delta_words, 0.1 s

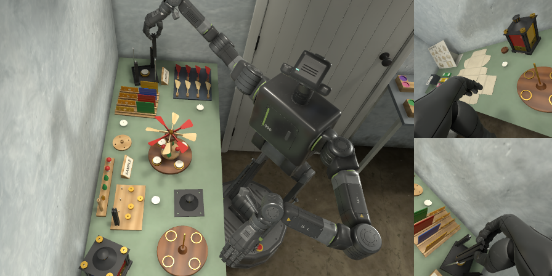R -137 1192 1422, 1 100 -1, -97 0 -25, 13, tips 15 34 124, 24 61 125, 7 61 125, -10 43 56, -22 42 51. L 222 1234 426, 0 100 0, 74 0 67, 96, tips 15 12 123, 21 -106 124, 4 -106 125, -13 -107 122, -28 -104 102. Base. Camera 1521, 8 81 57, 99 -10 0

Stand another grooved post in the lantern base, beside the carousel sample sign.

R right 2 down 14 away 17 tipaway 0 close 12t501516495i498492497m499493497r500499500l500500500 L right 0 tipaway 0 B500500500
